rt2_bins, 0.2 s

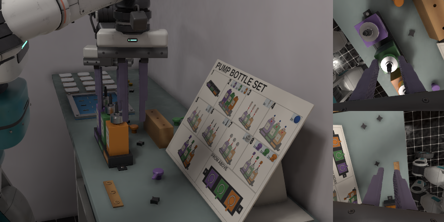R 390 -320 229, 0 0 -100, -99 14 0, 21. L 361 19 136, 0 0 -100, 97 -24 0, 43. Base. Camera 307 -1092 509, 18 93 -33, 98 -18 2

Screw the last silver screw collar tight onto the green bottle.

0 128 128 128 128 128 128 213 129 128 128 128 128 129 208 128 128 128
